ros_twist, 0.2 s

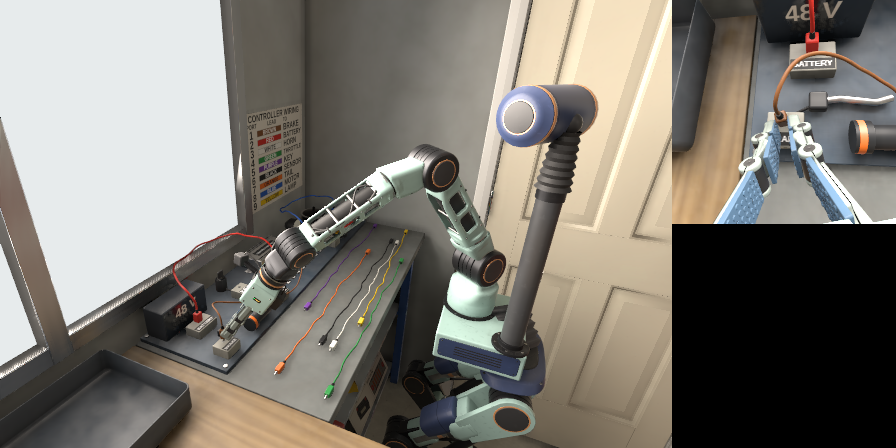R 543 438 79, 55 15 -82, 26 -97 0, 12. Base. Camera 47 1017 678, 35 -85 -40, -92 -39 3

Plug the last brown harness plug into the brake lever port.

twist: {linear: {x: 0.000, y: -0.001, z: -0.025}, angular: {x: 0.00, y: 0.00, z: 0.00}}
gripper: {position: 0.000}
cmd_vel: {linear: {x: 0.000, y: 0.000}, angular: {z: 0.00}}
